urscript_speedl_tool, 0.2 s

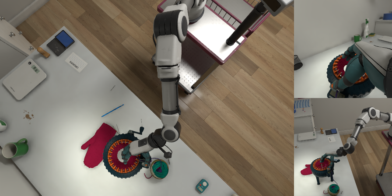R -51 835 -128, -16 74 -65, -99 -14 9, 78, tips 15 0 124, 21 92 126, 4 93 125, -12 94 122. Camera 1047, 0 98 19, 100 0 0

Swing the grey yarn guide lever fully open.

speedl(in_tool([-0.008, -0.003, -0.063, 0.00, 0.00, 0.00]), a=5)
rq_move(52)
set_thumb([-0.001, 0.005, 0.004])
set_index([0.000, 0.000, 0.000])
set_middle([0.000, 0.000, 0.000])
set_ring([0.000, 0.000, 0.000])
